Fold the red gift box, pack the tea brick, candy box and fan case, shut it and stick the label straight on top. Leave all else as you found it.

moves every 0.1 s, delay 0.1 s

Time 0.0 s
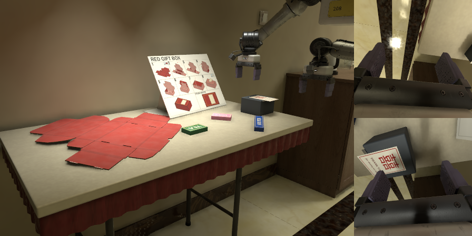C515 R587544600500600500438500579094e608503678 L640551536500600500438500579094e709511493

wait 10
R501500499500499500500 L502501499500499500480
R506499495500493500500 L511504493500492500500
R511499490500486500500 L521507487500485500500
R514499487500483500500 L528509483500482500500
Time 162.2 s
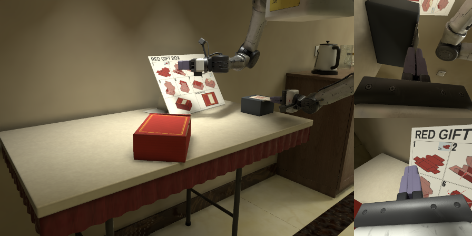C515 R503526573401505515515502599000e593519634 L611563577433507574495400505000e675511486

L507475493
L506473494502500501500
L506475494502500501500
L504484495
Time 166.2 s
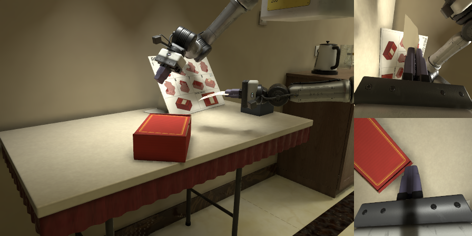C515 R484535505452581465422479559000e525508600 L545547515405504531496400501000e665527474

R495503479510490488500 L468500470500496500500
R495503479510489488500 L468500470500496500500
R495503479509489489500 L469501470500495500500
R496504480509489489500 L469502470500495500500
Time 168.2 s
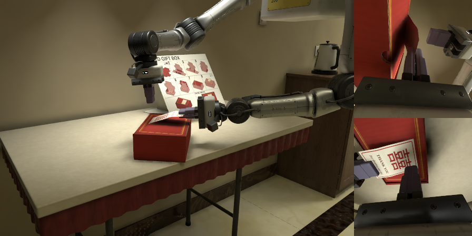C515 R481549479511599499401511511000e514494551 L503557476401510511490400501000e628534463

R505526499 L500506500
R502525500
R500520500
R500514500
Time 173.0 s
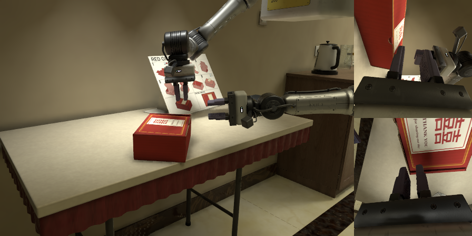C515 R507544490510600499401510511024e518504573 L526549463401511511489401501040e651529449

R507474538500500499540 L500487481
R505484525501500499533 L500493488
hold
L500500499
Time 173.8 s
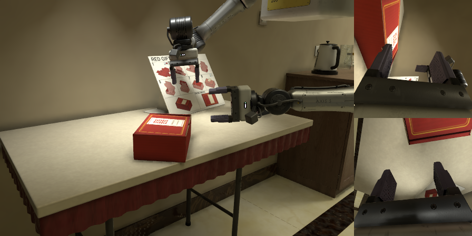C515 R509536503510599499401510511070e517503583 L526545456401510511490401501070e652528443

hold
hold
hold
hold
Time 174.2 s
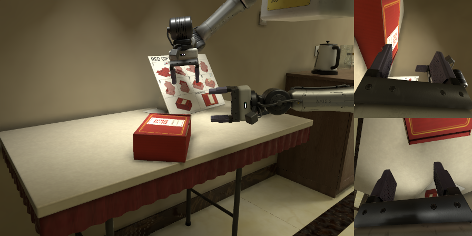C515 R509536503510599499401510511070e517503583 L526545456401511511490401501070e652528443

hold
hold
hold
hold
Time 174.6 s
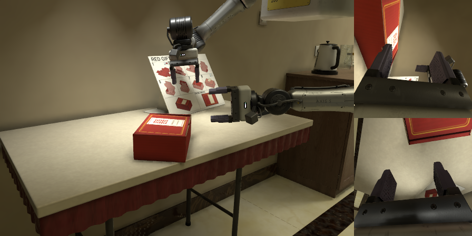C515 R509536503510599499401510511070e517503583 L526545456401511511490401501070e652528443

done
